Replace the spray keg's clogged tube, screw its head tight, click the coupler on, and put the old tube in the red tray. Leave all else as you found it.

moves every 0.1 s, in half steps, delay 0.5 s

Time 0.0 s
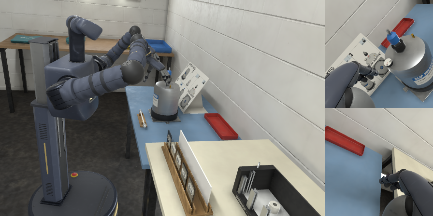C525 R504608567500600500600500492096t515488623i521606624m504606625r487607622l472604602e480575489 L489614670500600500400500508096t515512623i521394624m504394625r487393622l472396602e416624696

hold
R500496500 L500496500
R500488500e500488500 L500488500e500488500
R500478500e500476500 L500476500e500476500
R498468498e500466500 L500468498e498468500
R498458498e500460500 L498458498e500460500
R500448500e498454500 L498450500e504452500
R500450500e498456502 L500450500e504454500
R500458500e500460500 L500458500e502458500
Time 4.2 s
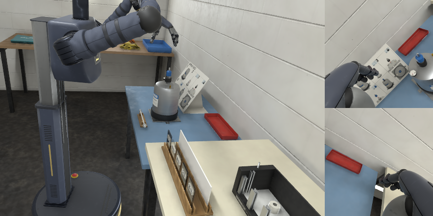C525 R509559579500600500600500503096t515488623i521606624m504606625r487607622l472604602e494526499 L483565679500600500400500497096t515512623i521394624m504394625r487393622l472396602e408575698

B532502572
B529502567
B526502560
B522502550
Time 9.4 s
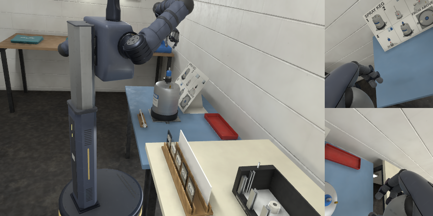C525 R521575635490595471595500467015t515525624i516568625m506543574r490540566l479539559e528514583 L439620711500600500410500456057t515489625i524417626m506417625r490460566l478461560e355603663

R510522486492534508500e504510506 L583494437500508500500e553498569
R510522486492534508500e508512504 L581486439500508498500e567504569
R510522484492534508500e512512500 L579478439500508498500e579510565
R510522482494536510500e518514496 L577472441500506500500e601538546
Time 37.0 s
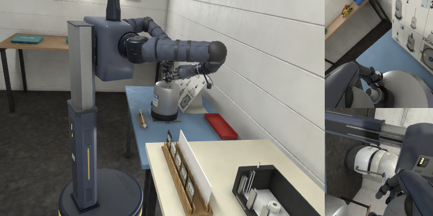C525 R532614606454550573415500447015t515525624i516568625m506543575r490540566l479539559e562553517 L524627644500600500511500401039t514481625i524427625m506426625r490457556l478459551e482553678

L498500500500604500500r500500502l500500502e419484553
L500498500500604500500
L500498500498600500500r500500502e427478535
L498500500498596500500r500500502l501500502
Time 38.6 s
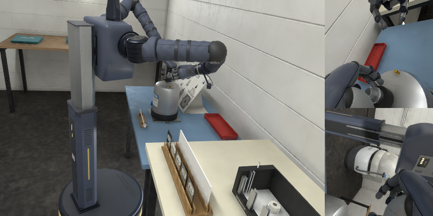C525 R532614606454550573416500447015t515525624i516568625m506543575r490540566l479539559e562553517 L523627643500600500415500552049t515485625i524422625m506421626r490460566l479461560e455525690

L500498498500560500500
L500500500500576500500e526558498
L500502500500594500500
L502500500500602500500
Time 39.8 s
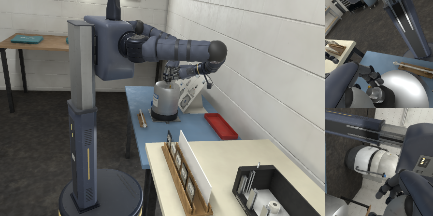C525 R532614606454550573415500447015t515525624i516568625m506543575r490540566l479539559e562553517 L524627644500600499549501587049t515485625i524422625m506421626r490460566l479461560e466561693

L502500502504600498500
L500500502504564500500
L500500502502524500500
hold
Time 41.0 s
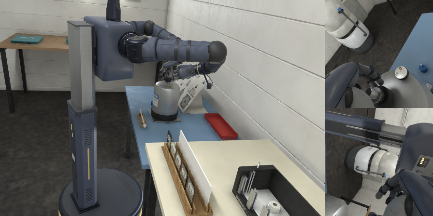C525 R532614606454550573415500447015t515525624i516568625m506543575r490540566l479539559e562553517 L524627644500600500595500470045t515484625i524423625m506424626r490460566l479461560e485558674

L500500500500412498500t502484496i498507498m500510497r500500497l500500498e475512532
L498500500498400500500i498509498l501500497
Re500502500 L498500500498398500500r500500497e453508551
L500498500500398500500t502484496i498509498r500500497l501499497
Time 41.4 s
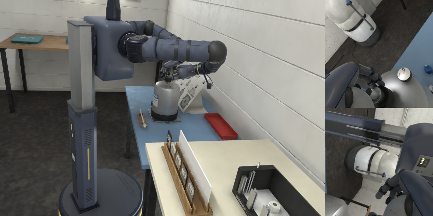C525 R532614606454550573415500447015t515525624i516568625m506543575r490540566l479539559e562553517 L524627644500600500599500484037t514479625i525428626m506426626r490460566l479461560e485558674

Re500500500 L500498500500398500500t502481495i498510498m500509497r500500497e435500557
L500500500498400498500t502479495i498511498m500510497r500500497l500500498
L500498500500400498500t502479494r500500497l500500498e423488553
L500498500500398500500m500511497l500500498
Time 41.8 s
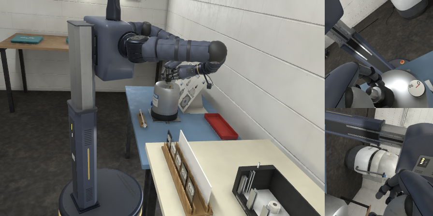C525 R532614606454550573415500447015t515525624i516568625m506543575r490540566l479539559e562553517 L524627644500600500588500548034t515478624i524429625m506428625r490460563l479461557e480561681

L500500500500398500500r500499498l500499498e429472537
L500498500500406498500e440454525
L502498500500412498500
L502498500498432498500r499499499l500499499
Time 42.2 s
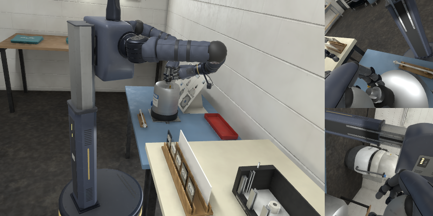C525 R532614606454550573416500447015t515525624i516568625m506543575r490540566l479539559e562553517 L523627644500600500538500593034t515477624i524429625m506428625r490460560l479461555e466561694

L502498500498458498500e494454494
L502500500500472500500
L502500498502478500500r500499499l500499499
L502498498502478500500
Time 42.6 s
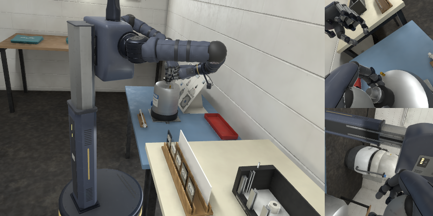C525 R532614606454550573415500447015t515525624i516568625m506543575r490540566l479539559e562553517 L523627644500600501456499590034t515477624i524429625m506428625r490459557l479460552e451555702

L502500500500478500500e516446476
L502500500500478500500
L502500500500478500500
L502500500500478500500e527438456
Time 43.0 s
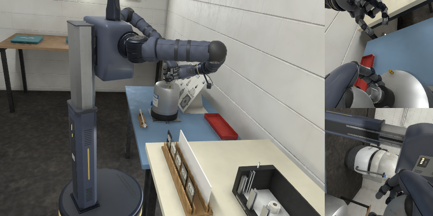C525 R532614606454550573415500447015t515525624i516568625m506543575r490540566l479539559e562553517 L523627644500600500430500572034t515478624i524429625m506429625r490458557l478459551e448544701

L498500498500474502500e510474482
L498500498500466502500
L500500500500458500500
L500500502500454500500
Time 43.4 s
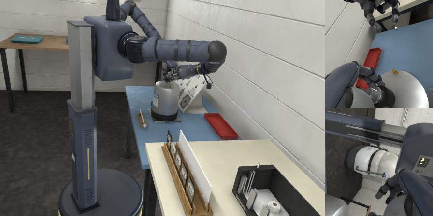C525 R532614606454550573416500447015t515525624i516568625m506543575r490540566l479539559e562553517 L523627644500600500419500559034t515478624i524430625m506429625r490457556l478458551e451533696

L500500502500452500500
L500500500500434500500e514538506
L500500500500412500500
L502498500500400500500e568522469
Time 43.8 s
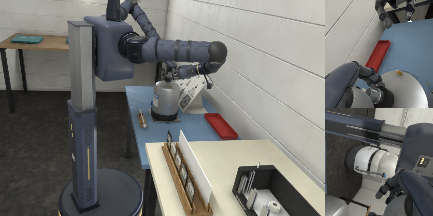C525 R532614606454550573415500447015t515525624i516568625m506543575r490540566l479539559e562553517 L523627643500600500408500540034t513478624i524430625m506429625r490457556l478458551e452530694

L502498500500398502500
L502500500500398502500e583514447
L500500500502396500500
L500498500502396502500e571522445
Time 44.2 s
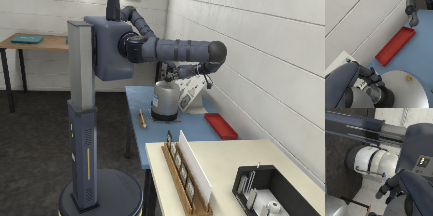C525 R532614606454550573415500447015t515525624i516568625m506543575r490540566l479539559e562553517 L523627644500600500400500495034t514478624i524430625m506429625r490457556l478458551e451541699

L500500500500398502500e561514445
L500500500500398502500e551512449
L500498500500400502500
L500498500500432502500t504477494m499509497r500499500
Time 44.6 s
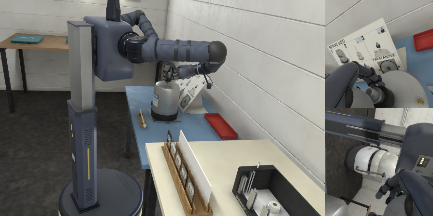C525 R532614606454550573416500447015t515525624i516568625m506543575r490540566l479539559e562553517 L524626644501600499432500427034t514478624i524430625m506429625r490457556l478458551e467546691

L500500500498474502500
hold
hold
L500500500500502500500t503481496i499509498m501508498
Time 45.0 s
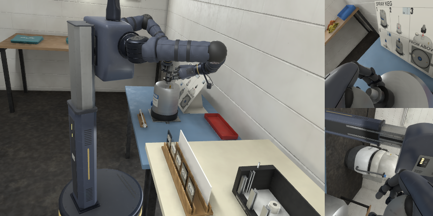C525 R532614606454550573416500447015t515525624i516568625m506543575r490540566l479539559e562553517 L524626644501600500493500400034t514478624i524430625m506429625r490457556l478458551e480550680

L500500500500506500500t501492499i500504499m500503499
L500498500500516500500t499500500i500499500m500499500
L500500500500528500500t499502500i500498500m500498500
L500500500500558500500t499503500i500497500m500497500
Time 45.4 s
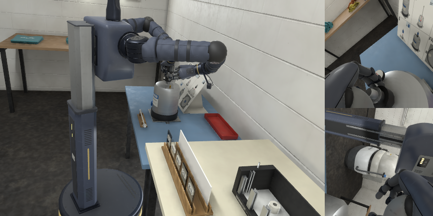C525 R532614606454550573416500447015t515525624i516568625m506543575r490540566l479539559e562553517 L524626644500600500523500403034t515478624i524430625m505429625r490457556l478458551e483553677

L500500500500588500500t500504500i500496500m500496500e466468531
L498500500500602500500t500506500i500494500m500495500r500502503l500501503
L496498500500604500500t500504500m501496500r500501503e441470549
L498498502498602500500t500502500r500502506l501502506
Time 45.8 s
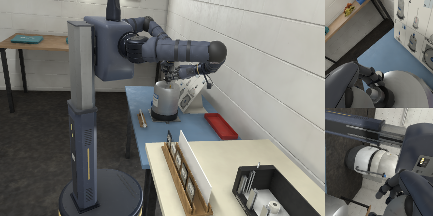C525 R532614606454550573415500447015t515525624i516568625m506543575r490540566l479539559e562553517 L524626644500600500514500401036t515479624i524428626m505428625r490457556l478458551e482552677

L500500500498602500500r500501504l500501503e421482555
L500500500500602500500l500500503
L498500500500602500500r500500502l500500502e423484541
L498500500498600500500r500500502
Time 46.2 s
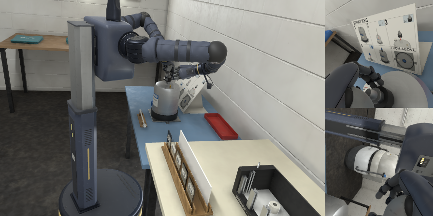C525 R532614606454550573415500447015t515525624i516568625m506543575r490540566l479539559e562553517 L524626644500600500450500413047t515485624i524423626m505423625r490458558l478459552e475547684

L500500500498594500500r500500502e460456507
L502498500498568498500r500500502l501500501
L504496500498538498500
L502500500498524500500r500501501
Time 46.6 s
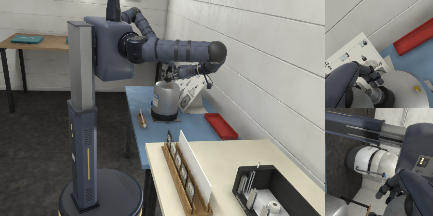C525 R532614606454550573415500447015t515525624i516568625m506543575r490540566l479539559e562553517 L524626644499600501403500474050t514486624i524421626m506421625r490459562l478460557e460543695

L500500502498520500500l500501501
L498500502500520500500
L498500500500522502500e525452460
L502500498500520500500
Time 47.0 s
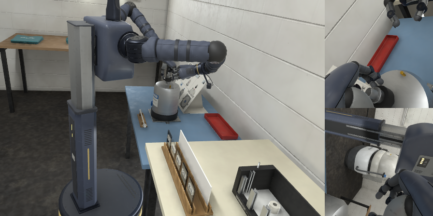C525 R532614606454550573415500447015t515525624i516568625m506543575r490540566l479539559e562553517 L523626643500600501406500533050t514486624i524421626m506421625r490459565l478460558e451535697

L506498498500518498500e484538528
L500500500500520500500
L496500508500524500500
L498500506500538500500
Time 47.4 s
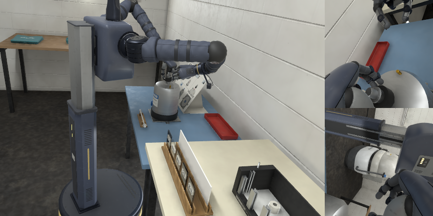C525 R532614606454550573415500447015t515525624i516568625m506543575r490540566l479539559e562553517 L523626644500600500411500547050t514486624i524421626m506421625r490460566l479461559e453527693

L500500500500550500500
L500500498500556500500
L500500498500568500500
L500502500500586500500e540554489
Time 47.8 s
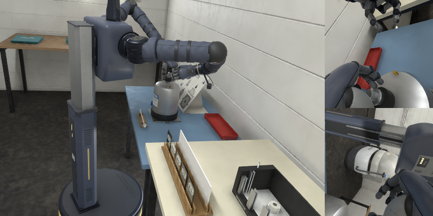C525 R532614606454550573415500447015t515525624i516568625m506543575r490540566l479539559e562553517 L524626643500600500421500561050t514486624i524421626m506421625r490460566l478461559e452532695

L500502500500598500500
L502500500500604500500e573530463
L502500500502604500500
L502500498502604500500e581510445
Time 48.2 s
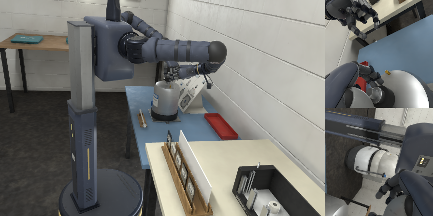C525 R532614606454550573415500447015t515525624i516568625m506543575r490540566l479539559e562553517 L523626644500600500450500587050t514486624i524421626m506421625r490460566l478461559e449550702

L500502498502604500500
L500500500502604500500e569496439
L500500502504604500500
L500500502504604500500e547486447
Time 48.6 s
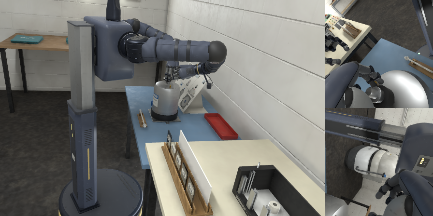C525 R532614606454550573415500447015t515525624i516568625m506543575r490540566l479539559e562553517 L524626644500600499522501598050t514486624i524421626m506421625r490460566l478461559e460560698

L500500500504604498500
L500500502504604498500e527478464
L500500502504584500500
L502498502504544500500
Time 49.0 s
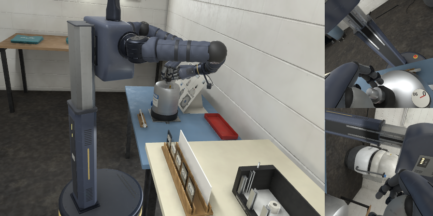C525 R532614606454550573415500447015t515525624i516568625m506543575r490540566l479539559e562553517 L523626643500600498579501561050t514486624i524421626m506421625r490460566l478461559e476562685

L502500502
hold
hold
L500500500500498500500t501495500i500505500m500505500
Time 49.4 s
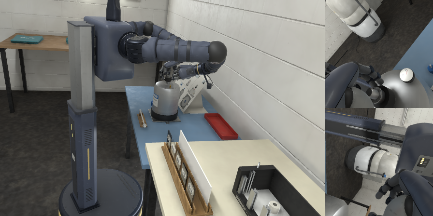C525 R532614606454550573415500447015t515525624i516568625m506543575r490540566l479539559e562553517 L523626643500600499599500487050t514486624i524421626m506421625r490460566l478461559e484559676

L500500500500494500500
L498500500500490500500t500495500i500505500m500505500
L498500500500486500500t500496500i500506500m500505500
L500500500500478500500t500496500i500506500m500505500
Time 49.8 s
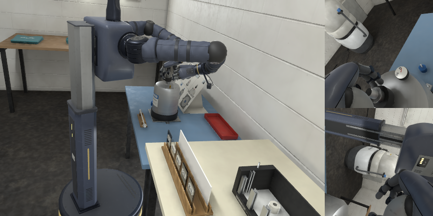C525 R532614606454550573415500447015t515525624i516568625m506543575r490540566l479539559e562553517 L524626644500600500595500468050t514486624i524421626m506421625r490460566l478461559e485558674

L500500500500464500500t500499500i500501500m500502500e494504508
L500500500500436498500t501492499i499504499m500504499l501500499
L502500500500412498500t502483496i498508498m500507497r500500497l501500497e476512530
L500500502498400500500t503477494i498512497m500511496
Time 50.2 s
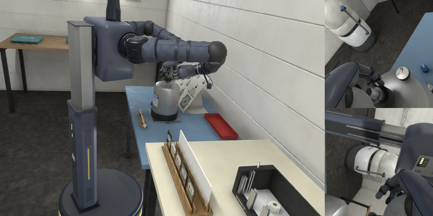C525 R532614606454550573415500447015t515525624i516568625m506543575r490540566l479539559e562554517 L524626644500600500596500472040t515481624i524426626m506426625r490460566l478461559e485558674

Re500502500 L500500502498398500500r500500497l501500497e453506551
L500500502500398500500t503478494i498514497m499512496r500500497l501500497
Re500500500 L498500500500398500500e435498557
L498500500498398498500t504478494r500500497l500500498
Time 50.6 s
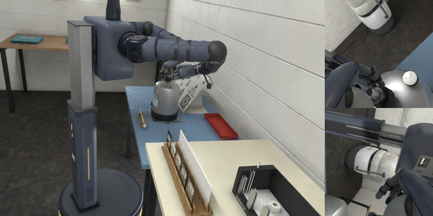C525 R532614605454550573415500447015t515525624i516568625m506543575r490540566l479539559e562553517 L523626643500600500599500512036t514479624i524428626m506428626r490460566l479461559e483560677

L500500502500400498500e419490555
L500500502500400498500i499513497r500499497l500499498
L500500500500400498500e425472539
L498500500498404498500
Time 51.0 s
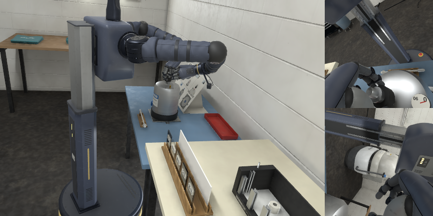C525 R532614606454550573415500447015t515525624i516568625m506543575r490540566l479539559e562553517 L524626644500600501563500578034t514478624i524429625m506429625r490460561l479461555e474561687

L498500500498412498500r499499499l500499499e456442513
L498500500500432498500
L500500498500456500500
L500500498500470500500r500499499l500499499
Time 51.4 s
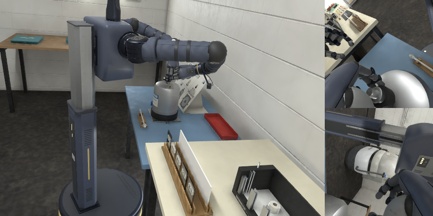C525 R532614606454550573416500447015t515525624i516568625m506543575r490540566l479539559e562553517 L524626644500600501500499600034t515478624i524429626m505430625r491460559l479461553e458560699

L500500500500474500500t502484497i498509498m500507498
L500500498500474500500t503481496i498510498m500508498r500498499e516442476
L500500498502474500500t502483497i498509498m500507498
L500500500502474500500t503482496
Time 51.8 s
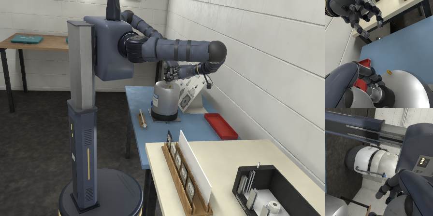C525 R532614606454550573416500447015t515525624i516568625m506543575r490540566l479539559e562553517 L524626644500600500437500578034t515478624i524429626m506430625r490459557l479459552e448548702

L500500500500474500500t503483496i499509498
L498500498500472500500e508478486
L498500498500466500500t503482496
L498500500498460500500t504480495i499510497m500508497
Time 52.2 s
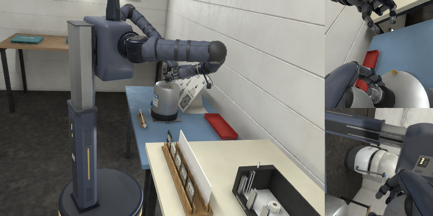C525 R532614606454550573416500447015t515525624i516568625m506543575r490540566l479539559e562553517 L524626644500600500422500563034t515479624i524430626m506430625r490458556l478458551e450538699

L498500500498460500500t505477494i499511497m500509497
L500500500500460500500t505476494i499513497m500511497
L500500498502448500500t504477494i498513497m500511496
L500500498500422500500e530536498
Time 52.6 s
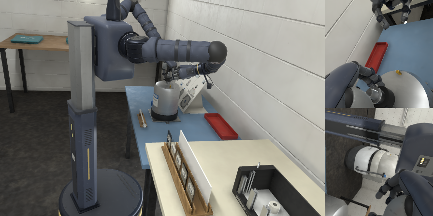C525 R532614605453550573416500446015t515525624i516568625m506543575r490540566l479539559e562553517 L524626644500600501411499546034t513479624i524430626m505430625r490457556l478458551e453527692

L500500500500404500500
L500500500500398500500e575520461
L502500498500396500500
L502500498500396502500e581518447
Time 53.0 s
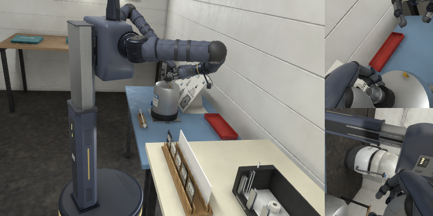C525 R532614606454550573415500447015t515525624i516568625m506543575r490540566l479539559e562553517 L523626644500600500402500521034t514478624i524429625m506430625r490457556l478458551e450538699

L502500500500396502500
L500500500502396502500e565520447
L500500500502396502500e559516443
L502500500500396502500
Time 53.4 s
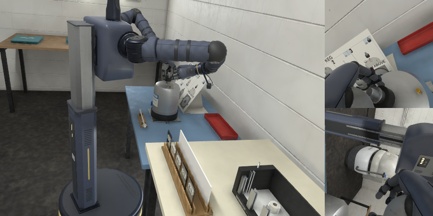C525 R532614606454550573415500447015t515525624i516568625m506543575r490540566l479539559e562553517 L523626644501600499414500448034t514479624i523430625m506430625r490457556l478458551e460544695

L502498500500416502500
L500500500500458502500
L500500500500488502500
Lt507477494m500510497
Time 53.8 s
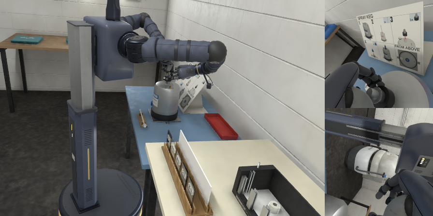C525 R532614606454550573415500447015t515525624i516568625m506543575r490540566l479539559e562553517 L523626644501600499466500406034t514479624i523430625m506430625r490457556l478458551e476548684

hold
Lt503487498i499507499m500506499
L502500500498504502500t499499500i500501500m500501500
L502500500498510502500t499501500i500499500m500499500
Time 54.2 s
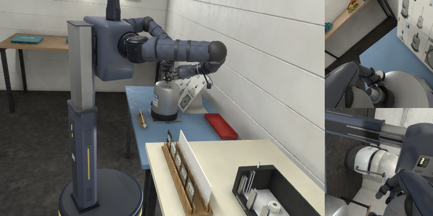C525 R532614606454550573415500447015t515525624i516568625m506543575r490540566l479539559e562553517 L523626644501600500522500403034t513479624i523430625m505430625r490457556l478458551e482553677

L500500500500518500500t499502500i500498500m500497500
L500500500500540502500t500503500i500497500m500497500e488480510
L500500500500572502500t501506500i500493500m500494500r500501502l500501501
L498500500500594500500t501504500i500495500m501495500r500502504l500501504
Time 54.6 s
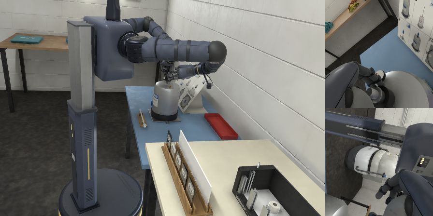C525 R532614606454550573415500447015t515525624i516568625m506543575r490540566l479539559e562553517 L523626644501600501523500403035t514479624i523429626m505429625r490457556l478458551e483553677

L496498500498602500500t502502500r500501503l501502506e445470549
L496498502500602500500r500501506l500500504
L498500502500602500500l500500503e429478551
L500500500500604500500r500501505l500500502
